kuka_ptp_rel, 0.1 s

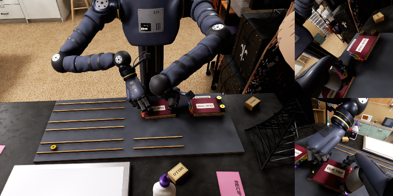R joints 53 39 -67 123 33 -71 83, 485 -27 813, 1 43 -90, 100 5 3, 47, tips 15 16 124, 24 78 125, 6 78 125, -10 40 66, -21 39 59. L joints 91 7 -104 62 115 -111 -150, 507 71 815, 0 0 -100, 90 -43 0, 13, tips 14 -32 124, 24 -60 125, 5 -60 125, -10 -43 56, -22 -42 51. Torso joints 571. Base. Camera 1180 -25 1491, -74 -1 -68, 2 100 -4

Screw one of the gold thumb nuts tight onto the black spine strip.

R: PTP_REL {A1 0.01, A2 0.05, A3 0.03, A4 0.05, A5 0.04, A6 -0.01, A7 0.00}
R: GRIP(49.0)
L: PTP_REL {A1 -0.15, A2 2.19, A3 0.50, A4 0.25, A5 3.77, A6 3.48, A7 8.82}
L: GRIP(17.0)
L: SET_thumb({thumb_x 0.0, thumb_y 1.3, thumb_z 0.2})
L: SET_middle({middle_x 0.0, middle_y -1.2, middle_z 0.1})
